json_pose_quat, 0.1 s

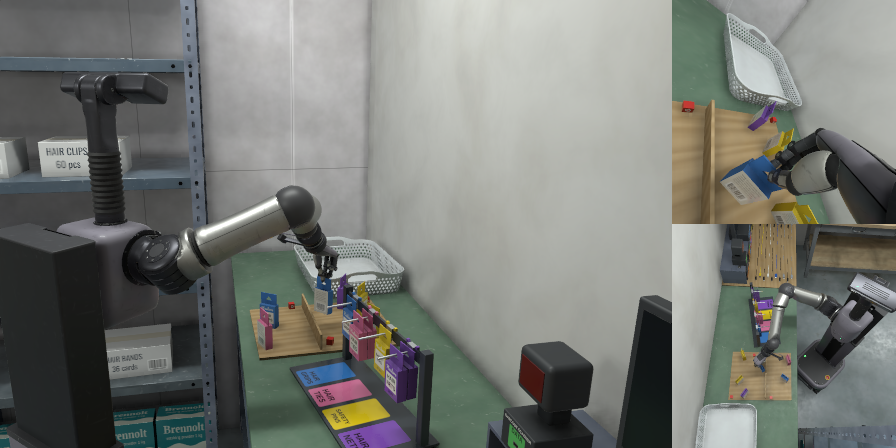R 575 -207 170, 0 0 -100, 99 -12 0, 0, tips 12 34 105, 20 45 105, 6 45 105, -8 34 49. Base. Camera -660 -1033 721, 81 52 -26, 54 -84 1
{"arm": {"position": [0.575, -0.207, 0.170], "rotation": [0.001, 0.748, 0.664, 0.001], "gripper": 0.000, "thumb": [0.012, 0.034, 0.105], "index": [0.020, 0.045, 0.105], "middle": [0.006, 0.045, 0.105], "ring": [-0.008, 0.034, 0.049]}, "base": [0.000, 0.000, 0.000]}

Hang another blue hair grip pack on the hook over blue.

{"arm": {"position": [0.534, -0.223, 0.176], "rotation": [0.000, 0.576, 0.818, 0.001], "thumb": [0.013, 0.043, 0.102], "index": [0.019, 0.041, 0.104], "middle": [0.005, 0.041, 0.103], "ring": [-0.008, 0.035, 0.049]}}
